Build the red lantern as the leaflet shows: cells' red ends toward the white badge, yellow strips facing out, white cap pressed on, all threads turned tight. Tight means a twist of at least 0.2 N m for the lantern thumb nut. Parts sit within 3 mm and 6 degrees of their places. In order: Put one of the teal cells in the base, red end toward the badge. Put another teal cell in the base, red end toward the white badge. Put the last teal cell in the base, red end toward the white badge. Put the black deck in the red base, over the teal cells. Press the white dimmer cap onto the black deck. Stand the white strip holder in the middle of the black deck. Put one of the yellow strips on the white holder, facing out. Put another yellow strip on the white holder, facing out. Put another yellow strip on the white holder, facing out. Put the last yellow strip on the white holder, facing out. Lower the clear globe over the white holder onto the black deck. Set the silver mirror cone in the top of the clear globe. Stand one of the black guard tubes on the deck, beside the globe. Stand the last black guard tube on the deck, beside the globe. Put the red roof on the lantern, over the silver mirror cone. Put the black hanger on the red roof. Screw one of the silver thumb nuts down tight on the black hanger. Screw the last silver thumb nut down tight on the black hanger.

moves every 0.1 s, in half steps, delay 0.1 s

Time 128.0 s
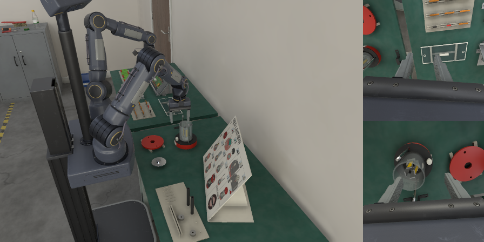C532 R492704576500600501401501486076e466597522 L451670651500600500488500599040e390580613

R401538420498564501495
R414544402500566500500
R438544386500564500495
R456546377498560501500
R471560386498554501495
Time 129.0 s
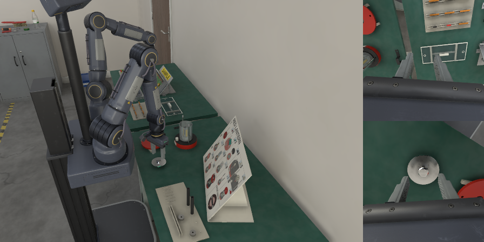C532 R466730534500600500425500566051e459594524 L452670651500600500488500599040e390580613

R499498498500500500495
R499498498
R499500498500500500495
hold
R499498498500500500495
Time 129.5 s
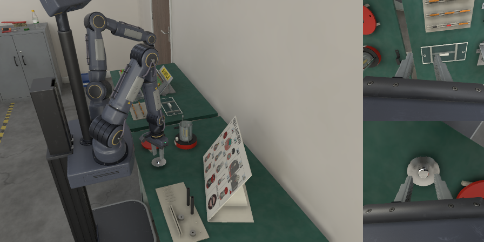C532 R466731534500600500425500566041e460595525 L451670651500600500488500599040e390580613

R499498498
R499500498500500500497
R499512498
R500534500
R500542500
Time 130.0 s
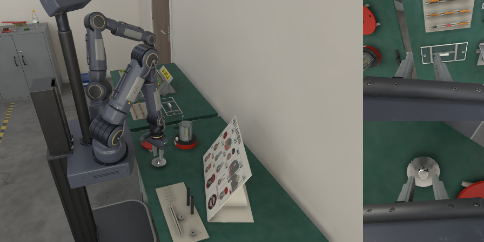C532 R466733534500600500425500566033e461595526 L451670651500600500488500599040e390580613

R500536500
R499522498
hold
hold
hold
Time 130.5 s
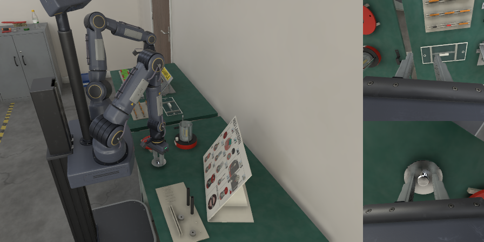C532 R466739534500600500425500566033e465603532 L451670651500600500488500599040e390580613

R499498498500500500494
hold
R499500498502500499494
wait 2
R499498498500500500494
hold
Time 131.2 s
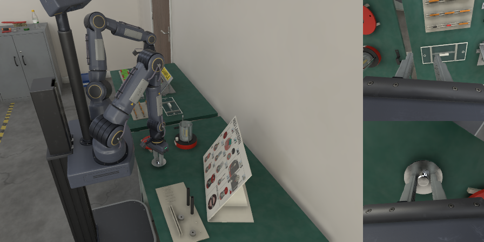C532 R466739534500600500425500566027e465603532 L451670651500600500488500599040e390580613

R499498498500500500494
R499500498500500500494
hold
R499500498500500500494
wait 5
R500468503
R503436513
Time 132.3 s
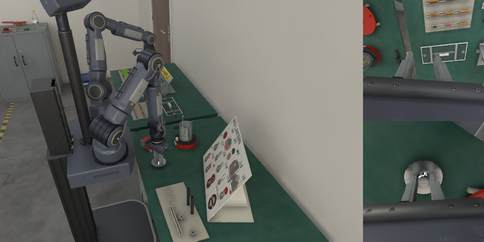C532 R466739534500600500425500566022e463600530 L451670651500600500488500599040e390580613

R509416541
R515412572
R521416600
R530430611
R545436611
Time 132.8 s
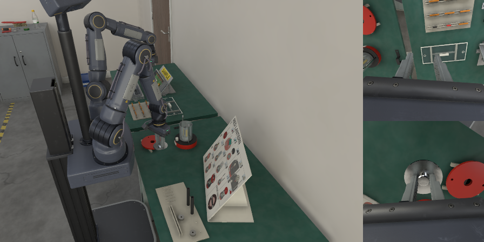C532 R469719548500600500425500566022e453589522 L451670651500600500488500599040e390580613

R563438598e502508519
R581438582
R595442568
R601464553
R601486546502502499500
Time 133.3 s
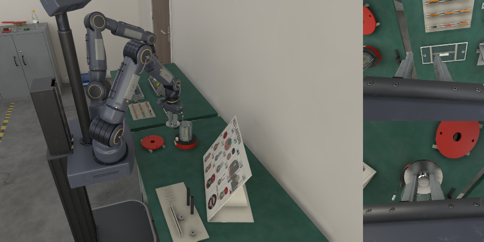C532 R488703574500600499425500566022e454592526 L451670651500600500488500599040e390580613

R568516529
R529532511
R507526502
hold
hold
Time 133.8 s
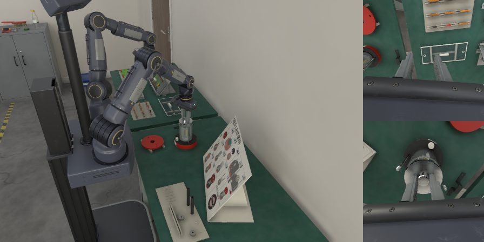C532 R503706581500600500425500566022e463600532 L451670651500600500488500599040e390580613

hold
R498510497
R498520497
R499522496500502500500
R499516496
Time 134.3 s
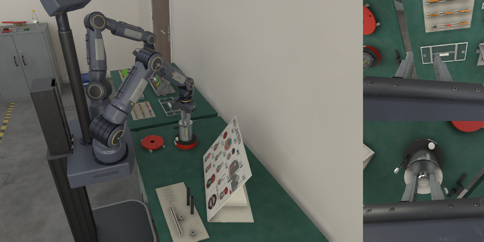C532 R503709581500600500425500567022e463601532 L451670651500600500488500599040e390580613

R498508497
R499502498
hold
hold
R499500498500500500510
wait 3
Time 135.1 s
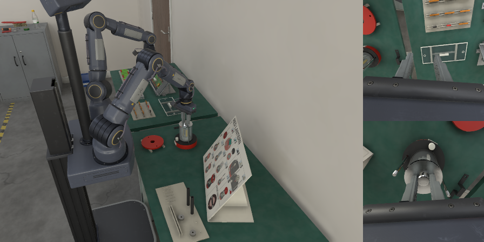C532 R503711581500600500426500567022e464602533 L451670651500600500488500599040e390580613

hold
hold
R498492497
R499470496
R500444490500500500494
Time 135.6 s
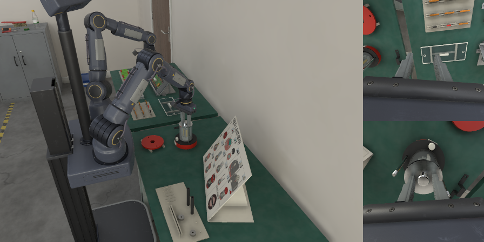C532 R502710581500600500426500567032e464602533 L451670651500600500488500599040e390580613

R499422463
R498420431500500500494
R498442403500500500497
R498472383
R499494374
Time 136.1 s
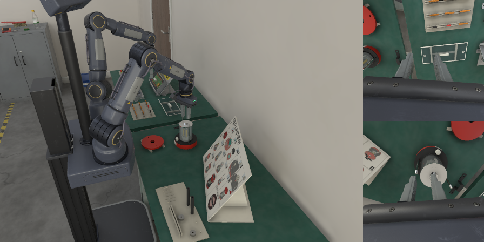C532 R503694568500600500426500567026e459591519 L451670651500600500488500599040e390580613

R500508372
R497516371
R497518374
R498516373
R498518373e489492443
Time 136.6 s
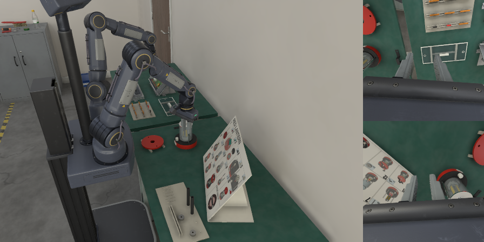C532 R503696535500600500426500567023e457585498 L451670651500600500488500599040e390580613

R498518376
R499518377
R498518373
R497518374
R498520376
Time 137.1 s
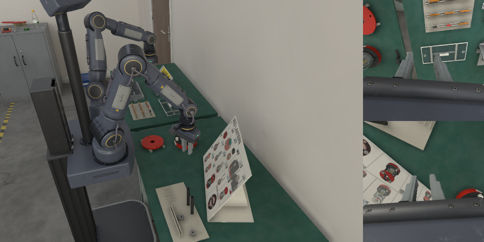C532 R503701501500600500426500567023e454583482 L451670651500600500488500599040e390580613

R499522377
R498526386
R497530394
R498530426
R500526457
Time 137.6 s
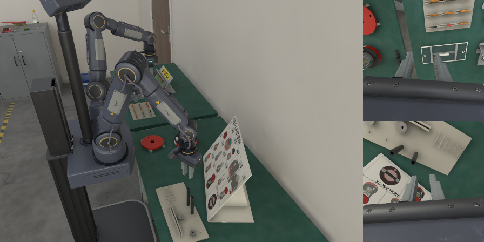C532 R503707470500600500426500567023e456586471 L451670651500600500488500599040e390580613

R499516483
hold
R498498501
hold
hold
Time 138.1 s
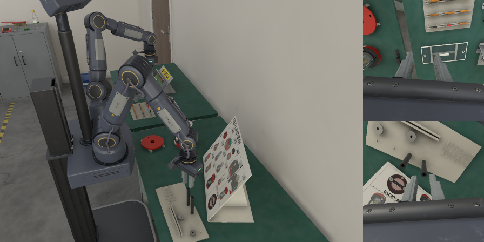C532 R503711464500600500426500567023e459588470 L451670651500600500488500599040e390580613

hold
hold
hold
R498498501
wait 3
R498520501
R498538501500498500500
R498548501
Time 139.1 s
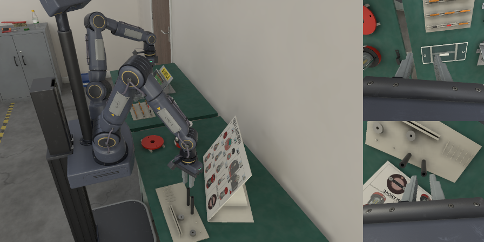C532 R503713464500600500426500567023e460589470 L451670651500600500488500599040e390580613

R497546500
R497534500
R497522500
R498510501
hold
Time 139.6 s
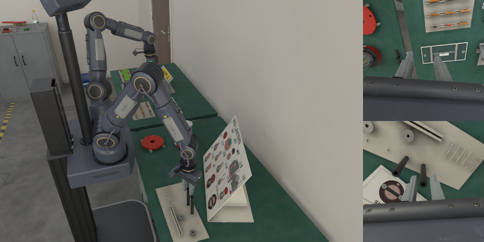C532 R503723465500600500425500566023e469594470 L452670651500600500488500599040e390580613

hold
R499498498500500500494
hold
R499498498500500500494
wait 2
R497500500
hold
R497500500500500500494
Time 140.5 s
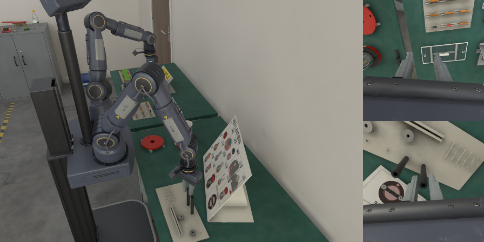C532 R503724465500600500425500566017e469595470 L451670651500600500488500599040e390580613

hold
R498498501500500500494
hold
hold
R499498498500500500495
hold
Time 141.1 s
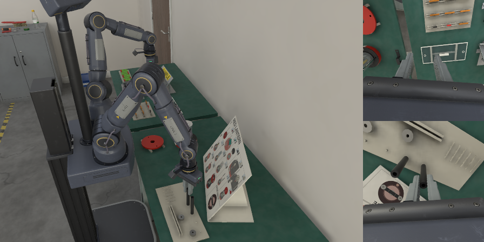C532 R503724465500600500425500566013e469595470 L451670651500600500488500599040e390580613

hold
hold
R497470500
R498442507
R499426541502488499500
R503426579500476500500
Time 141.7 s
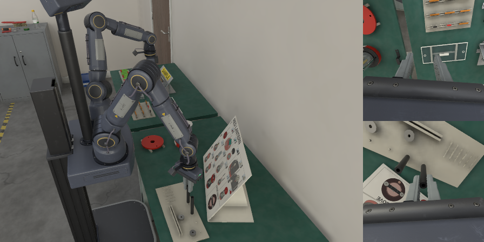C532 R503718465500600500425500566012e464591470 L452670651500600500488500599040e390580613

R503434606500470500500
R502444614500468500500
R501450620500464500500e483484533
R503452619500464500500e492490536
R504454623501464502500
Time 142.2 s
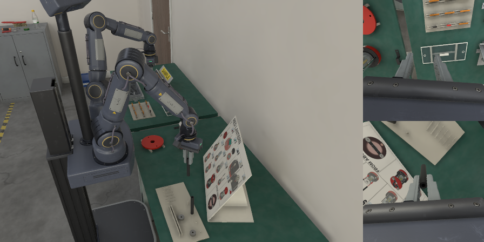C532 R504701491500600499410500544012e454584477 L452670651500600500488500599040e390580613

R503454619501466502500
R503454619500466500500
R503454622502464499500
R503454622502464499500
R503454622501464502500
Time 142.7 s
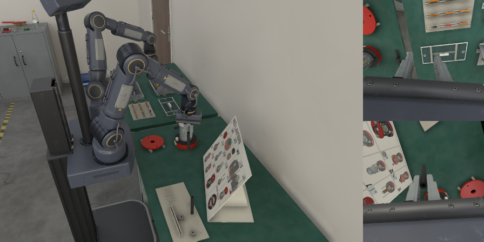C532 R505689524500600499401500513012e455583487 L451670651500600500488500599040e390580613

R503456622501464502500
R503458622500464500500
R502464617502466499500
R503474606502470499500
R501490577500478500500
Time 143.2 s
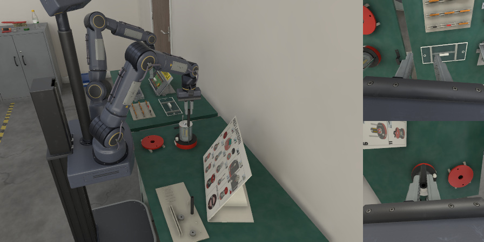C532 R506678557500600499402500479012e460587502 L451670651500600500488500599040e390580613

R500504546500486500500
R501506517503494500500
R500502503
hold
hold
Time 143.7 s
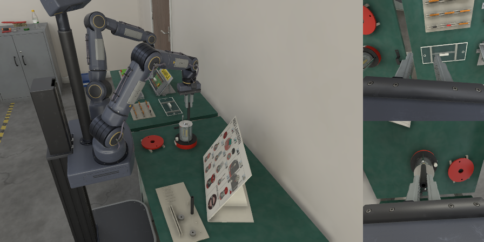C532 R506677569499600500405499468012e463590510 L451670651500600500488500599040e390580613

hold
hold
R499498496
R498498494
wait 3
R500516497499498498500
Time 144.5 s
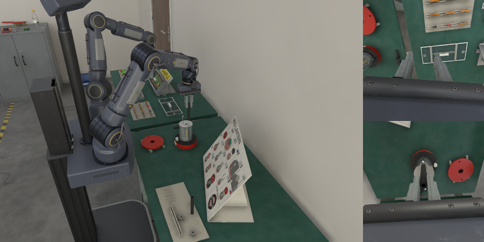C532 R506677568499600500405499468012e463590509 L451670651500600500488500599040e390580613

R502530499e504506515
R500534497e504508515
R499524498
R499516498
R499510498
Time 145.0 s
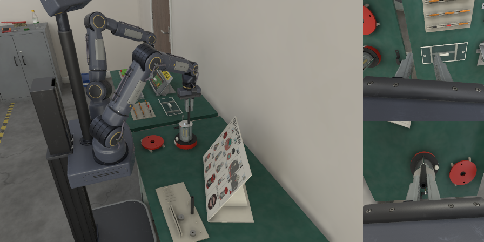C532 R507684569500600499405500467012e464591512 L451670651500600500488500599040e390580613

R498508497
R498508497
hold
hold
hold
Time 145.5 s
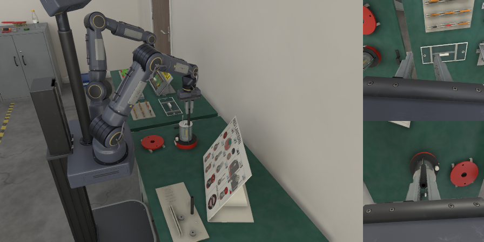C532 R507686569500600499405500467012e465592513 L451670651500600500488500599040e390580613

R500528497
R500556497
R498562497
R499546498
R498526497
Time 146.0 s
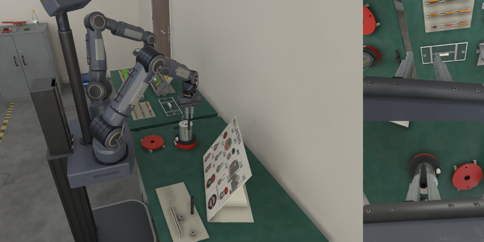C532 R507697568500600499405499467012e468596516 L452670651500600500488500599040e390580613

hold
hold
hold
R499522498
R499548498
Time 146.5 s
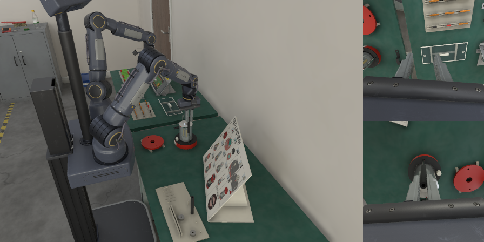C532 R507699568500600499405500467012e468596516 L451670651500600500488500599040e390580613

R500568497
R500572497
R498558497
R498536497
hold
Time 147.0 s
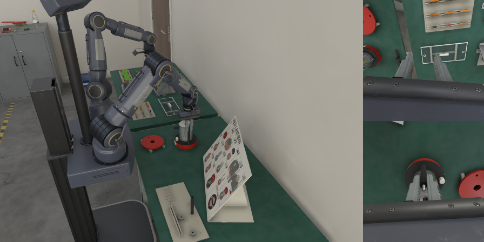C532 R507715568500600499405500467012e473603521 L451670651500600500488500599040e390580613

R499504498
hold
hold
R500500497502500499511
hold
hold
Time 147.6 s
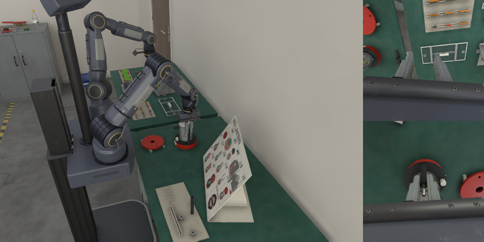C532 R507717568500600500405500467012e474604522 L451670651500600500488500599040e390580613

hold
hold
hold
R496482498
R498452497
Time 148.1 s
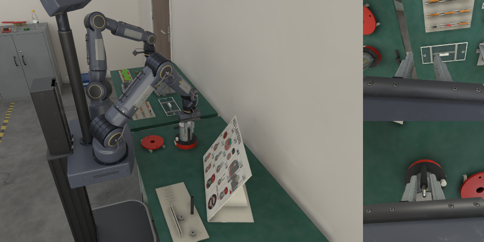C532 R507717568500600500405500467023e474604522 L451670651500600500488500599040e390580613

R506438468
R519450420
R530470381
R533486369
R532494367
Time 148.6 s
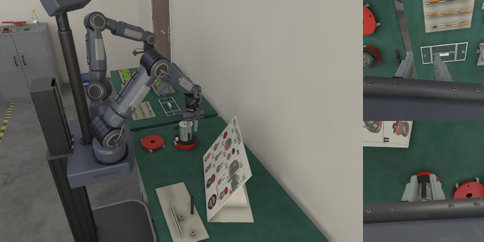C532 R511705551501600500405501467023e471596508 L451670651500600500488500599040e390580613

R529498364e496486430
R522500365e492488433
R513502366498502501500
R507502361
R498500360
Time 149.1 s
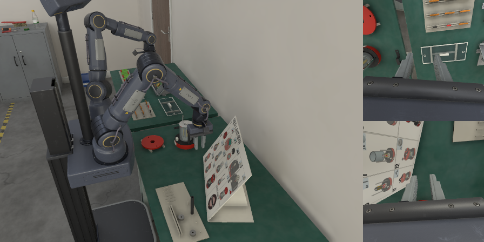C532 R518705515500600500405500468023e470592488 L451670651500600500488500599040e390580613

R488500366
R480500366
R473500367
R468502366
R466506370
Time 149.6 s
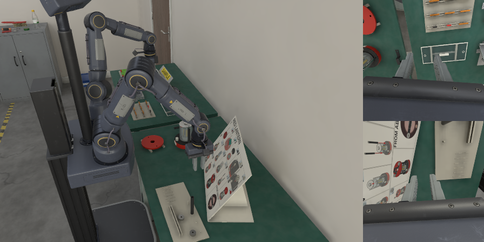C532 R514706479500600500405500468023e463590471 L451670651500600500488500599040e390580613

R466512377
R472518398
R482522433
R490520467
hold
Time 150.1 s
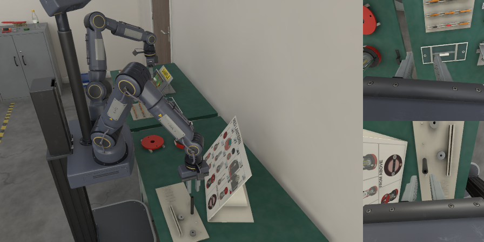C532 R508711453500600500405500468023e459591460 L452670651500600500488500599040e390580613

R498500497
R497498500
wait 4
R498498501
R498498504
hold
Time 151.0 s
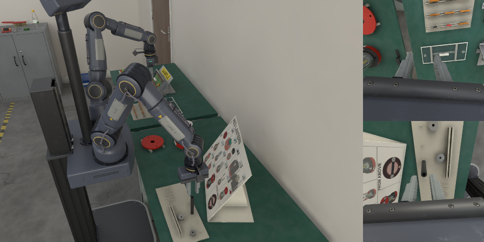C532 R508711452500600499405500468023e459591460 L452670651500600500488500599040e390580613

hold
hold
R497518500502502499500
R494538499
R494550499
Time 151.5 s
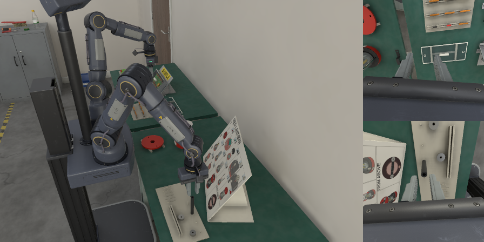C532 R507715453500600500405500469023e461593460 L451670651500600500488500599040e390580613

R497546500
R500534500
R499522498
R497510500
hold
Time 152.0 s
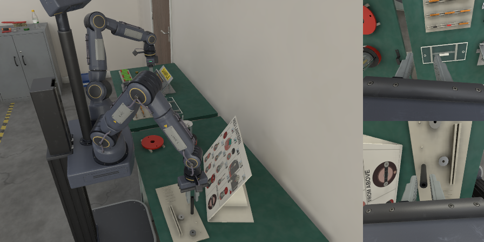C532 R507723453500600500405500469023e467597459 L452670651500600500488500599040e390580613

hold
R498498501502500499494
hold
R499500498500500500494
R499498498500500500494
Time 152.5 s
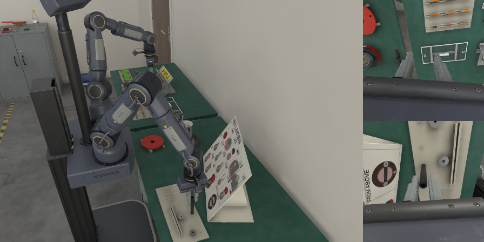C532 R507724453501600501405501469017e467598458 L451670651500600500488500599040e390580613

hold
R498498501500500500494
R498500501500500500495
hold
hold
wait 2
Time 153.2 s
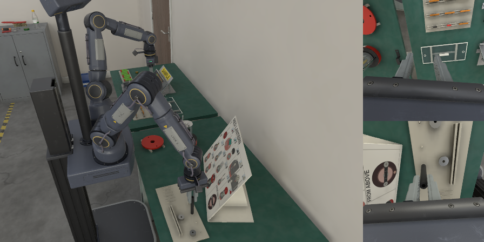C532 R507724453500600501405500469013e467598458 L451670651500600500488500599040e390580613

hold
hold
hold
R497468500
R498438507
R495426546
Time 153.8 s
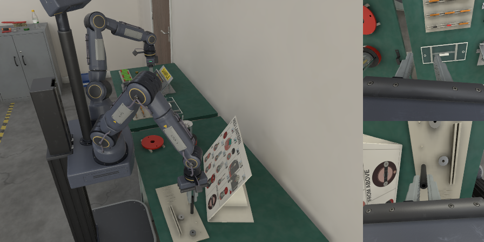C532 R507721453500600501405500469013e465596458 L452670651500600500488500599040e390580613

R494430590
R492442617
R491452626
R490458629
R492462627e493486540
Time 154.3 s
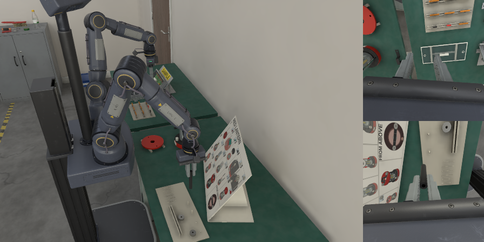C532 R506705476501600500405501469013e455587467 L451670651500600500488500599040e390580613

R492464627
R492464630
R492464627
R492464630
R492464627
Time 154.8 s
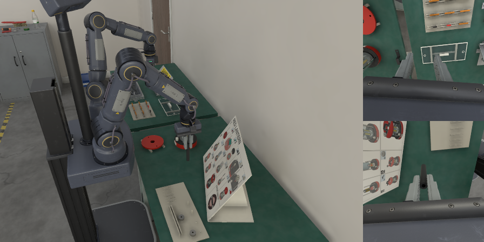C532 R504695511501600500405501469013e455584477 L451670651500600500488500599040e390580613

R493462629
R493462629
R492462630
R492462630
R492462630
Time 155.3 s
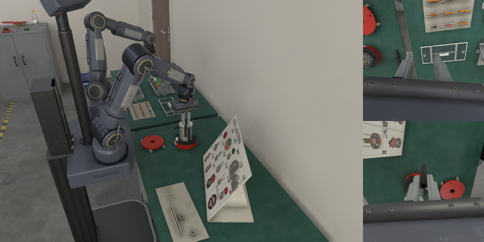C532 R502685545500600500405500469013e459585493 L451670651500600500488500599040e390580613

R492466627
R492468624
R492472624
R492480615502500499500
R495496582
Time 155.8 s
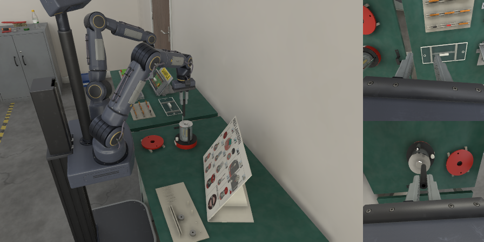C532 R500676580500600500405500469013e463592515 L451670651500600500488500599040e390580613

R496508551
R497508520
R500502503
hold
hold
